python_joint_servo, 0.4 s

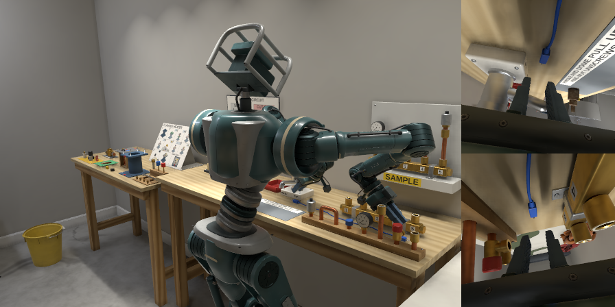R joints 97 49 -129 117 -118 101 -19, 381 -369 66, 4 -71 -70, 100 4 2, 25. L joints 97 -2 -126 86 -89 99 -12, 428 108 65, 8 71 -70, -99 12 0, 25. Torso joints 432. Base. Camera -832 -907 594, 64 74 -22, 75 -66 -4
right.servo_j([1.699, 0.849, -2.246, 2.040, -2.068, 1.764, -0.329])
right.gripper.move(0.025)
left.servo_j([1.686, -0.032, -2.198, 1.503, -1.560, 1.735, -0.206])
left.gripper.move(0.025)
torso.move(0.432)
base.move(0.000, 0.000, 0.000)

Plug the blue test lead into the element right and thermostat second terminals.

right.servo_j([1.612, 0.813, -2.264, 1.981, -2.117, 1.711, -0.291])
right.gripper.move(0.023)
left.servo_j([1.601, -0.062, -2.230, 1.419, -1.579, 1.707, -0.195])
left.gripper.move(0.022)
